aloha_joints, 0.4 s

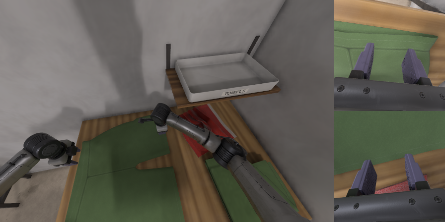R joints 52 13 -57 85 43 -100 -36, 574 -45 61, 15 0 -99, 99 0 15, 50. L joints 49 63 -58 104 70 -86 -54, 488 393 75, 6 0 -100, 100 0 6, 50. Torso joints 283. Base. Camera 234 -13 665, 60 -11 -80, -19 -98 0
[0.850, 1.107, -1.015, 1.815, 1.216, -1.495, -0.942, 0.53, 0.909, 0.227, -0.990, 1.476, 0.746, -1.747, -0.637, 0.53, 0.283, 0.000, 0.000, 0.000]

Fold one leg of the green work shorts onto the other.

[0.845, 1.111, -1.016, 1.824, 1.217, -1.493, -0.937, 0.53, 0.904, 0.232, -0.990, 1.487, 0.746, -1.751, -0.632, 0.53, 0.283, 0.075, 0.001, -0.002]
